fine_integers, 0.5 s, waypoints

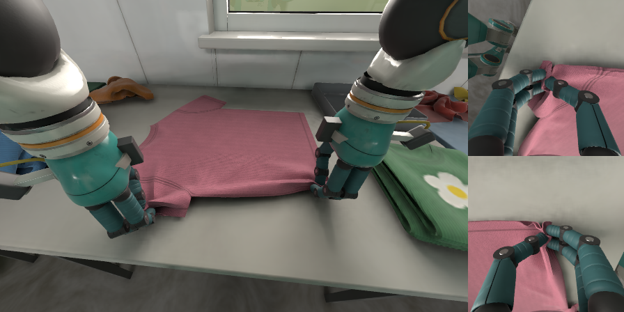R 368 -137 795, -1 1 -100, -100 2 1, 0, tips 0 -5 142, 12 8 144, -12 8 144. L 290 165 796, 0 0 -100, 87 49 0, 0, tips 0 6 142, 12 -8 144, -12 -8 144. Base. Head 5 45. Camera 189 7 1034, 70 6 -71, 9 -100 0
36803,-13712,79537,-22025,22400,163,0,0,-536,14183,1151,809,14403,-1152,764,14402,29029,16537,79576,-15893,-27079,-47,0,0,615,14208,1151,-800,14406,-1152,-751,14404,0,0,0,886,7859

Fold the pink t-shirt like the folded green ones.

36934,-13747,79815,-22017,22417,162,0,0,1144,13204,1151,-631,13722,-1151,-597,13734,29295,16571,80892,-16004,-27013,-55,0,0,-1024,13229,1152,614,13724,-1151,611,13734,-16,22,0,873,7855
